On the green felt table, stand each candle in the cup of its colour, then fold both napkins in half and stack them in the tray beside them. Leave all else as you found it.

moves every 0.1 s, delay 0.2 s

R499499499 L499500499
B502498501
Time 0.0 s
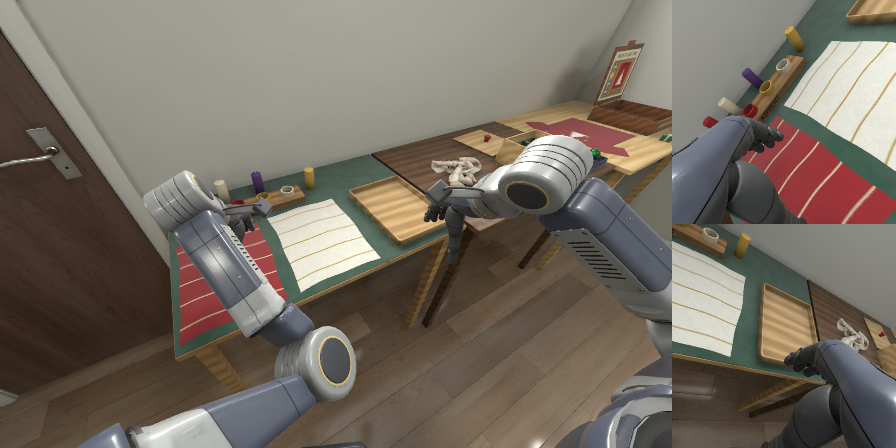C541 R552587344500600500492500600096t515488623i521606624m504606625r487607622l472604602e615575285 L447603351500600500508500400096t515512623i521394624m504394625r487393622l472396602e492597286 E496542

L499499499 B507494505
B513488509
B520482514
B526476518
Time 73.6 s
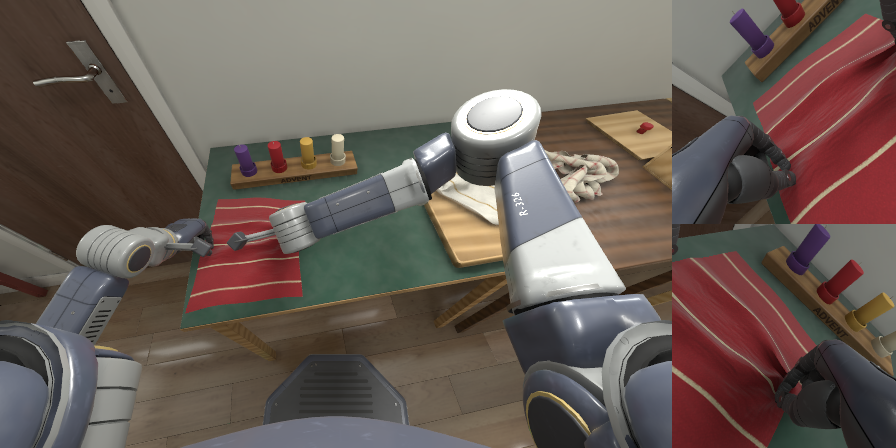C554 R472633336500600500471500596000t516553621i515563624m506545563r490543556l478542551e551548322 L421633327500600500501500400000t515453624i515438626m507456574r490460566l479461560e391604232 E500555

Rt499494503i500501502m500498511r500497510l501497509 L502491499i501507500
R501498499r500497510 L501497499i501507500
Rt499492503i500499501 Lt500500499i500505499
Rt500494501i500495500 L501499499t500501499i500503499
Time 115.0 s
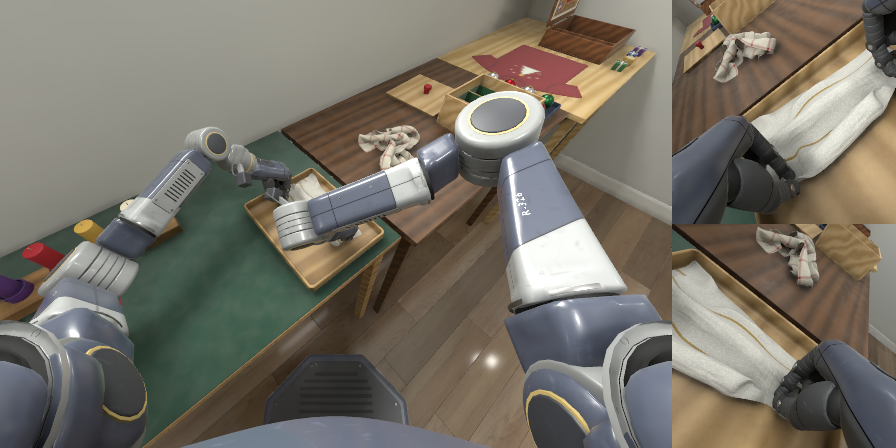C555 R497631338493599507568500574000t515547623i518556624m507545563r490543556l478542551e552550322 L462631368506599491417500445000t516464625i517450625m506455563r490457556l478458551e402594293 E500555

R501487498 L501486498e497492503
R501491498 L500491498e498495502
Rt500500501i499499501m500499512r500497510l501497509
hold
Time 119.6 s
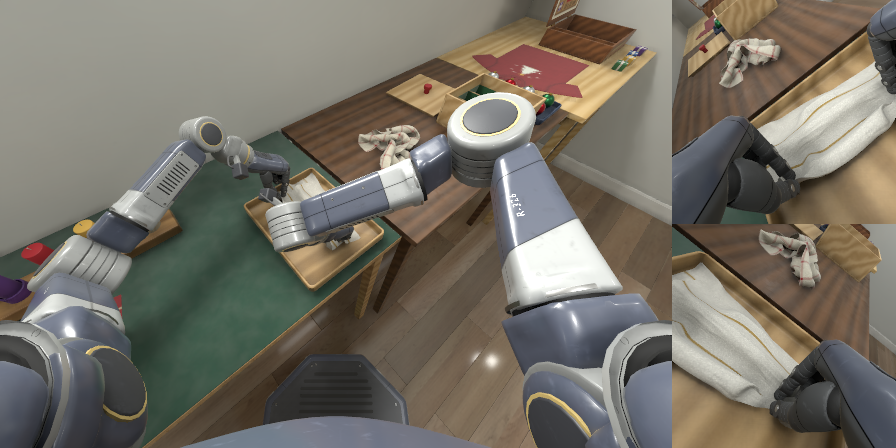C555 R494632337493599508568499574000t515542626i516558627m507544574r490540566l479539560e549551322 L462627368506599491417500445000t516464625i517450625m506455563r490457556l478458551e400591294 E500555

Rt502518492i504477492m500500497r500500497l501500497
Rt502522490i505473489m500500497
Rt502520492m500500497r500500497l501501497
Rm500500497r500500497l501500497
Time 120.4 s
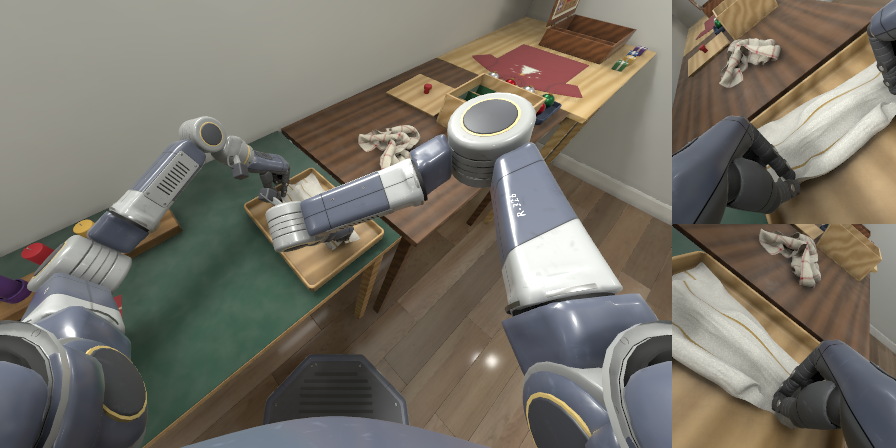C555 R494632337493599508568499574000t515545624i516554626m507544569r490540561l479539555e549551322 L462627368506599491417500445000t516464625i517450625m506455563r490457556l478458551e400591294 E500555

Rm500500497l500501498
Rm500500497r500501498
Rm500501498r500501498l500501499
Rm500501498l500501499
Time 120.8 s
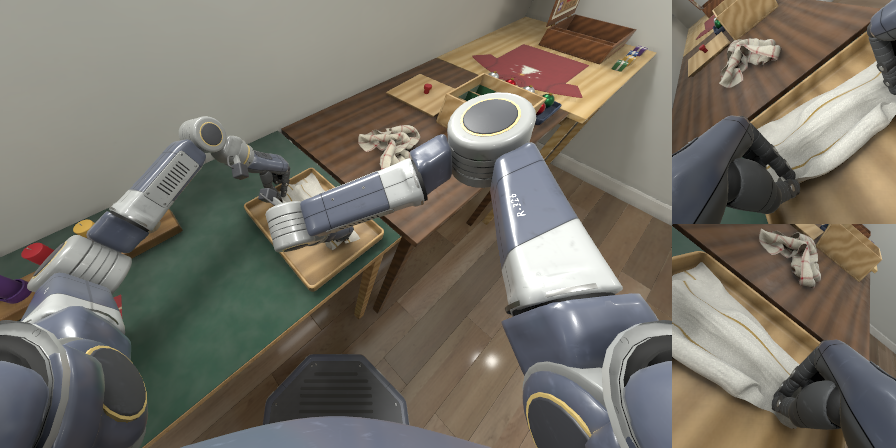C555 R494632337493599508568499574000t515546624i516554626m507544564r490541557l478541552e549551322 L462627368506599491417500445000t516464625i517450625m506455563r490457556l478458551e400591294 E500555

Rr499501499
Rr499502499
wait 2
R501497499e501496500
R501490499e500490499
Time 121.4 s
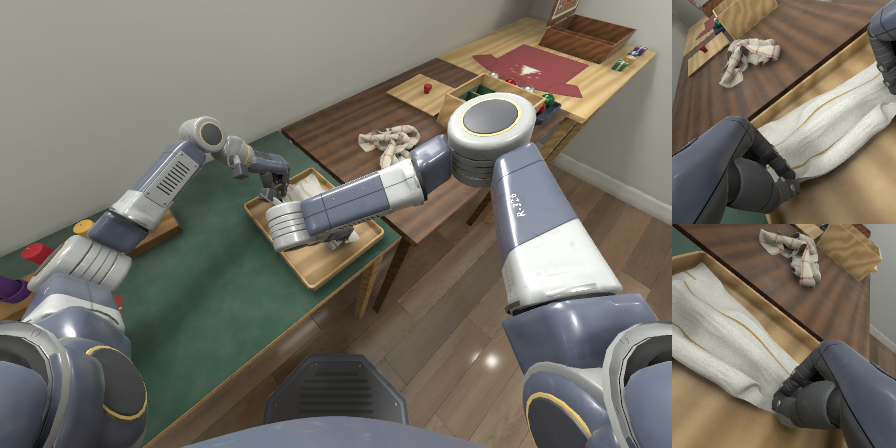C555 R494632337493599508568499574000t515545624i516554626m507545562r490543556l478542551e549551322 L462627368506599491417500445000t516464625i517450625m506455563r490457556l478458551e400591294 E500555

R501485499e502490499
R500484499
R501489499
R501496499
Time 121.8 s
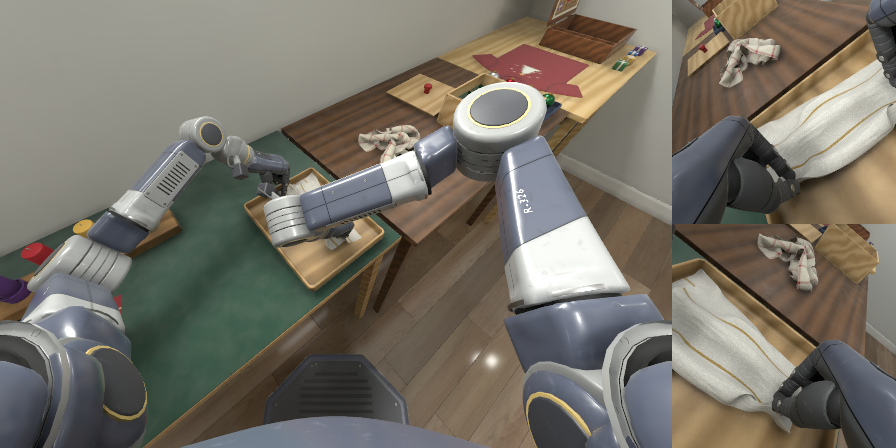C555 R494627337493599507568500574000t515545624i516554626m507545562r490543556l478542551e550547322 L462627368506599491417500445000t516464625i517450625m506455563r490457556l478458551e400591293 E500555

hold
Rt502510496i503485495
Ri503486495m500500502r500499501l501500501
Rt501505497i502490497m499500500r500500499l500501500
Rt500501498i500497499m500500502r500500501l501500501
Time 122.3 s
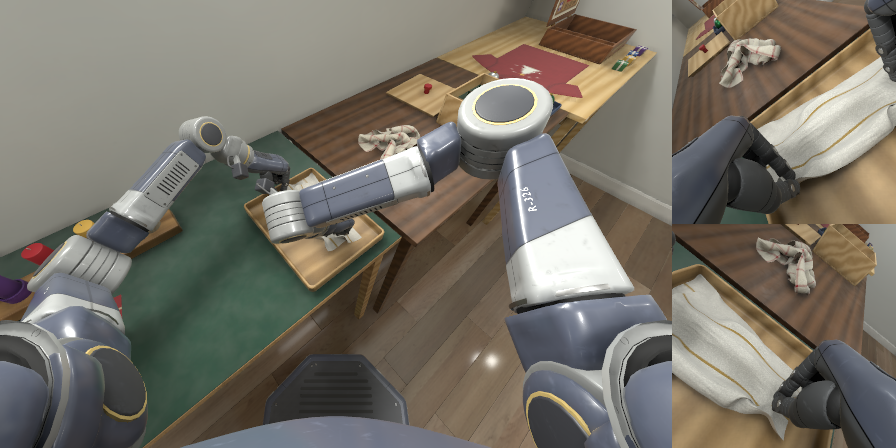C555 R494626337493599507568500574000t515544625i517553626m507545562r490543556l478542551e550547322 L462627368506599491417500445000t516464625i517450625m506455563r490457556l478458551e400591293 E500555

Rt500501499i499499500m500499505r500499504l501498503
Rt500503498i500498499m500499506r500498506l501498505
Rt500505498i500496499r500499504l500499503
R501499499t500502499i500498499 L500498499
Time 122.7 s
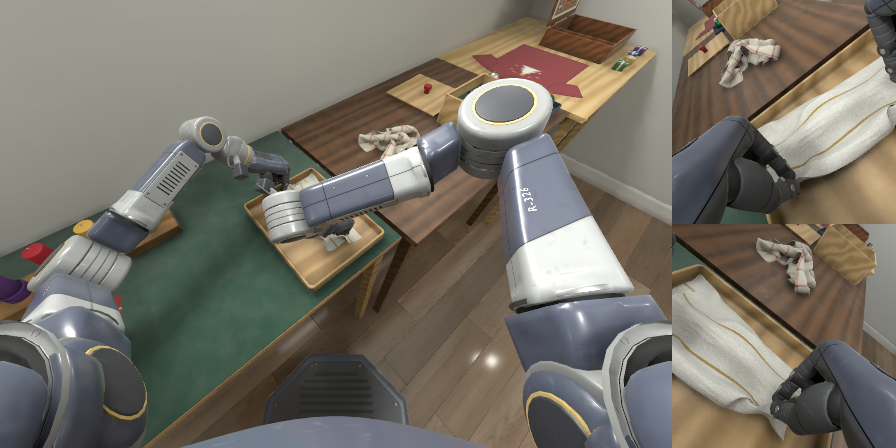C555 R494626337493599507568500574000t515541624i517553626m506544568r490541560l479540554e550547322 L462627368506599491417500445000t516464625i517450625m506455563r490457556l478458551e400591293 E500555

R501498498t500491500i499508501m500500503r500500502l500500502 L500495498
R501496498t500480501i498522502m500500504 L499491497
R500495497t500477500i498523500m500500505r500500502 L499488496
R500494496t500484500i499515499m500500502r500500502l500500502 L498485496
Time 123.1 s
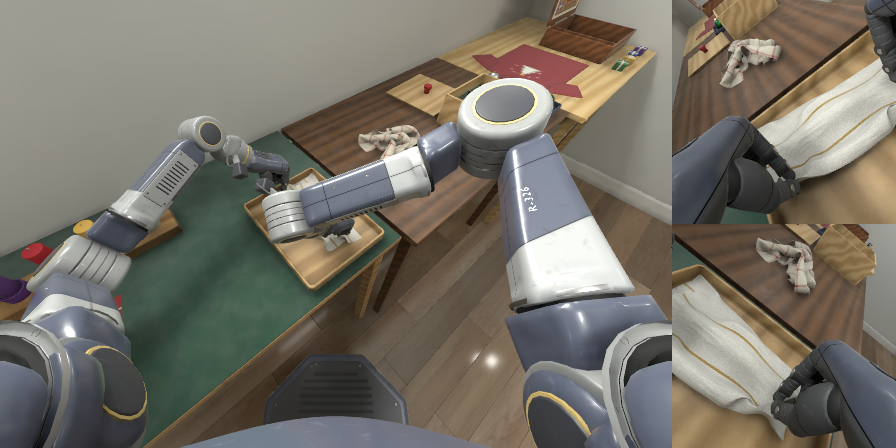C555 R494625336493599507568500574004t515533624i516561627m506544571r490541563l478540557e550546322 L462625367506599491417500445000t516464625i517450625m506455563r490457556l478458551e400590293 E500555

R501493495m500500501r500500502 L498481495
R501493494t500498500 L497478494
R501492494r500499501 L497477494
R500492495t500501500i500499499r500499501l501499501 L498480495
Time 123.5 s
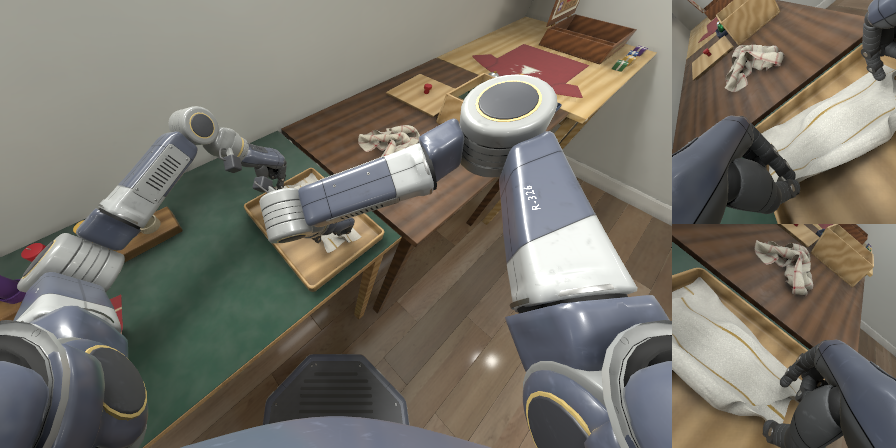C555 R494623335493599507568500574027t515518624i515576626m506544574r490541565l478540559e551545322 L461618366506599491417500445000t516464625i517450625m506455563r490457556l478458551e398588293 E500555

R500494496 L498483495500501500500e496490502
R501496497 L498487496
R501496497i500499500 L499491497
L500494498
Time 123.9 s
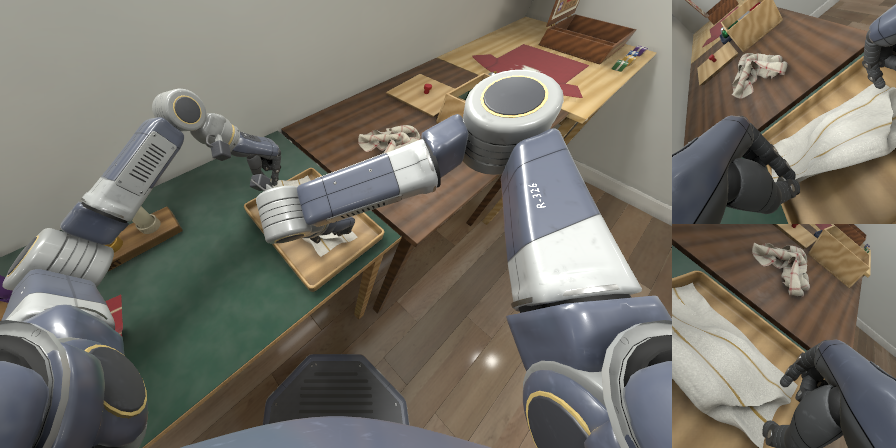C555 R494620333493599507568500574026t515518624i515575625m506544574r490540566l479539560e551544321 L459610364506599492416500445000t516464625i517450625m506455563r490457556l478458551e396584294 E500555

hold
L501499499
hold
hold
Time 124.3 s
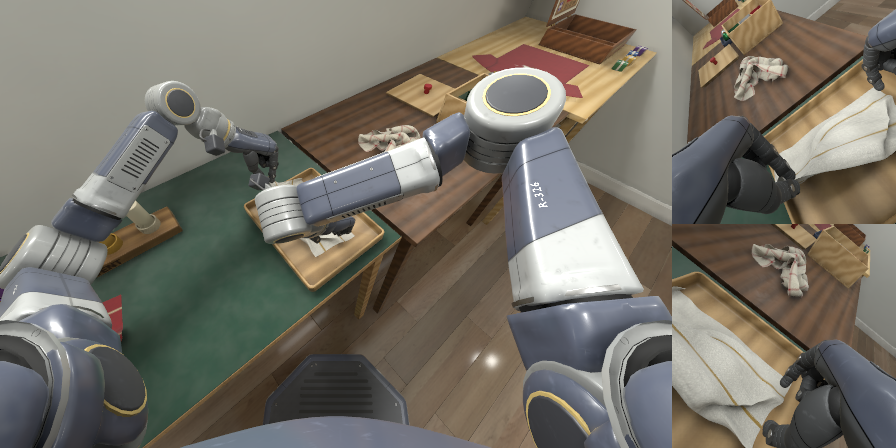C555 R494620333493599507568500574025t515519624i515574625m506544574r490540566l479539560e551544321 L459608363506599491416500445000t516463625i517450625m506455563r490457556l478458551e396584294 E500555

R500501499501498500500i500501500
R499503500501495500500
R498505501500490500500e505499500
R497507503500487501500e505497499
R497508503500486501500
R497508502500486500500
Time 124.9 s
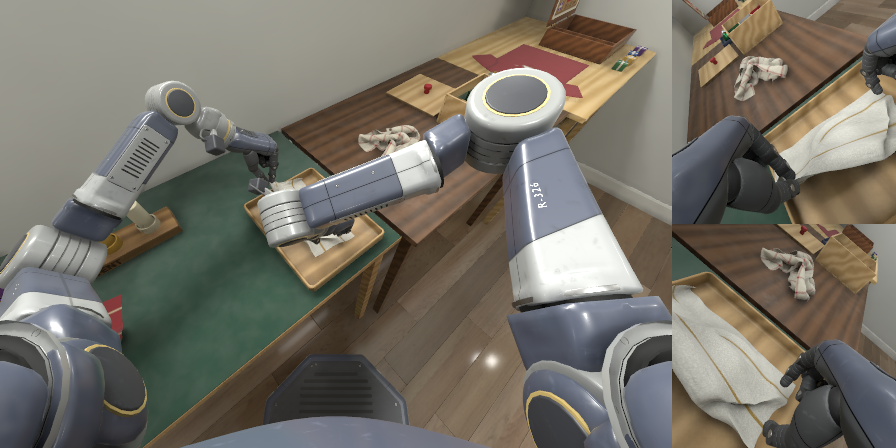C555 R493621333492599507559499581026t515519624i515575625m506544574r490540566l479539560e552543321 L459608363506599491416500445000t516463625i517450625m506455563r490457556l478458551e396584294 E500555

R498506501500489500500
R499506501500493500500
R500511500
R500516500
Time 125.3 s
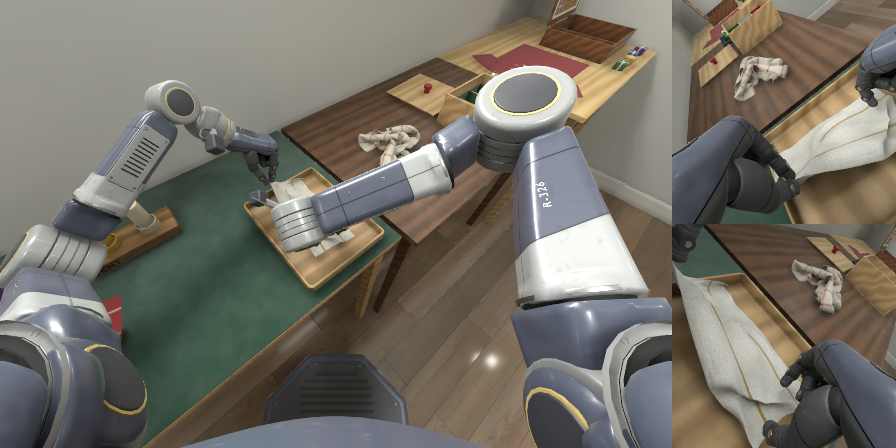C555 R491625335491599505544500590026t515519624i515575625m506544574r490540566l479539560e554544321 L459608363506599491416500445000t516463625i517450625m506455563r490457556l478458551e396583294 E500555

R500514500
R501511499e498504501
R501508499
R501505499
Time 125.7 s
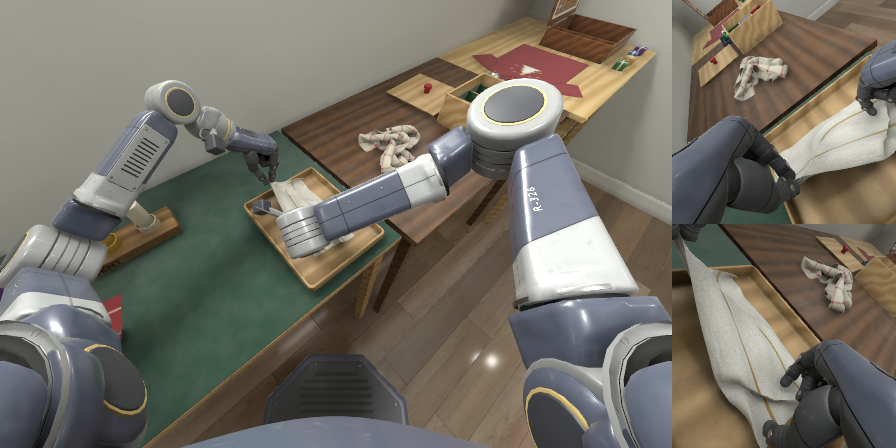C555 R491631335491599505542500591026t515519624i515575625m506544574r490540566l479539560e553547322 L459608363506599491416500445000t516463625i517450625m506455563r490457556l478458551e396584294 E500555

R501502499
hold
hold
hold
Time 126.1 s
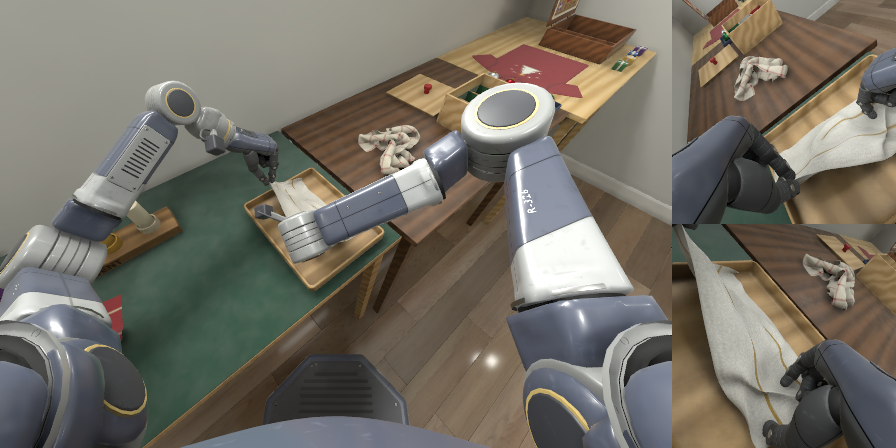C555 R491633335491599505542499591026t515519624i515575625m506544574r490540566l479539560e553548322 L459608364506599491416500445000t516463625i517450625m506455563r490457556l478458551e396584294 E500555

Rt500504500i499496500
hold
Rt500504500i500495500
Rt500504500i500495500
Ri500495500
Rt500504500i500495500
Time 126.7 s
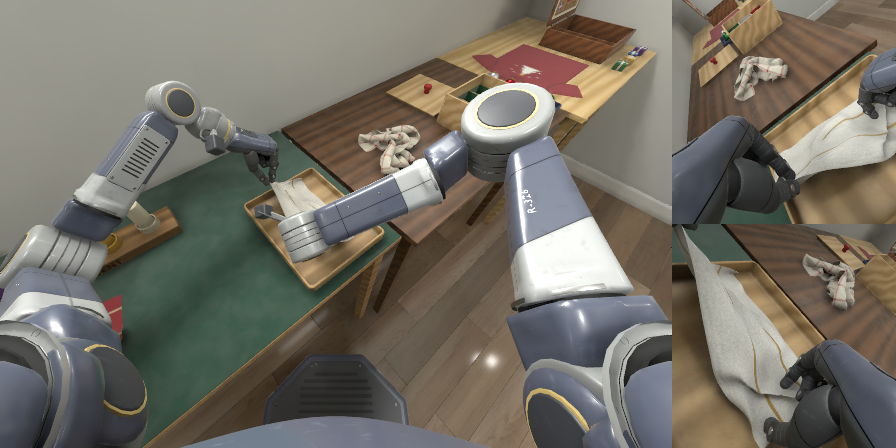C555 R491633335491599505542499591020t515522624i515572625m506544574r490540566l479539560e553548322 L459608364506599491416500445000t516463625i517450625m506455563r490457556l478458551e396584294 E500555

Ri500494500
Rt500504500i500494500
R501502498t500504500i501494500
Rt500504500i501494500
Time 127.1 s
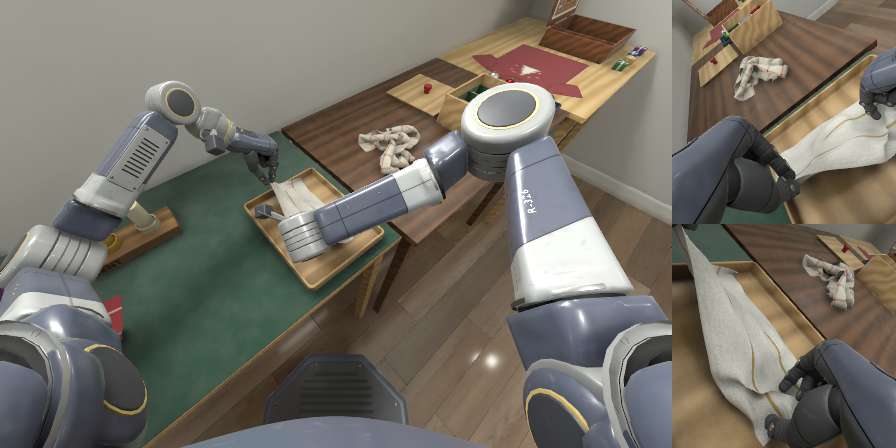C555 R491632335491599505542499591013t515526624i515566626m506544574r490540566l479539560e553548322 L459608364506599491416500445000t516463625i517450625m506455563r490457556l478458551e396584294 E500555

Rt500504500i501493500
Rt500504500i501493500
Rt500504500i501493499
Rt500504500i501493499
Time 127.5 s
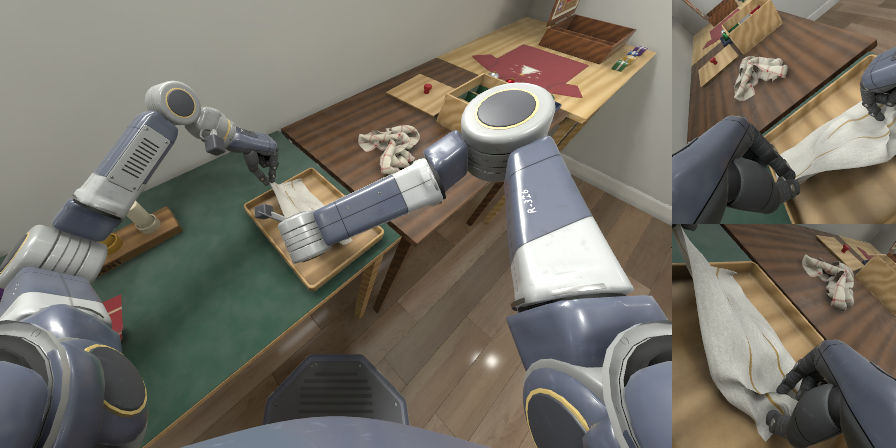C555 R491632335491599506542499591007t515530624i516560626m506544574r490540566l479539560e553548322 L459608364506599491416500445000t516463625i517450625m506455563r490457556l478458551e396584294 E500555

Rt499504500i500493500
Rt499505500
Rt500505500i501493499
Rt500506500i501493498
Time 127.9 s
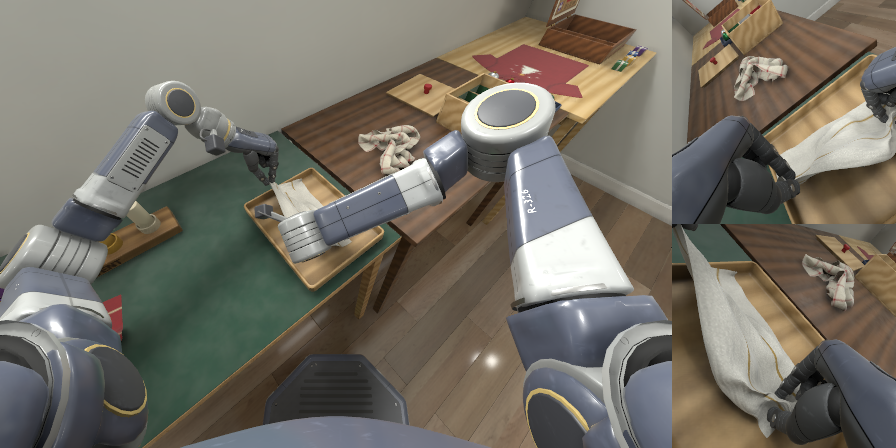C555 R491632335491599505542499591000t515534625i516555626m506544574r490540566l479539560e553548322 L459608364506599491416500445000t516463625i517450625m506455563r490457556l478458551e396584294 E500555

Ri501493498
Rt500510497i501490497r500500499l500500499
Rt501517494i503482493m500500497r500500497l500500497
Rt502524490i505476489l501500497
Rt502523491m500500497r500500497l501501497
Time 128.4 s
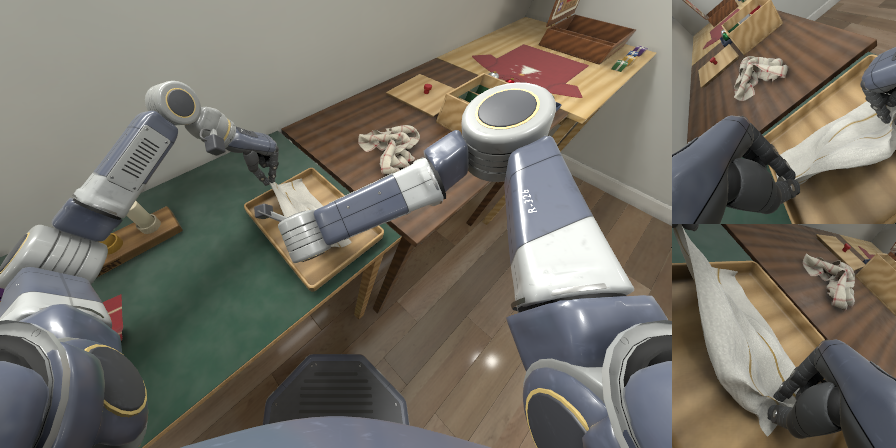C554 R491632335490599505542500591000t516536625i518552626m506544573r490540565l478539559e553548322 L459608364506599491416500445000t516463625i517450625m506455563r490457556l478458551e396584294 E500555

Rm500500497r500500497l501501497
Rm500500497
Rm500500497r500500497l500500498
Rm500500497r500501497l500500498
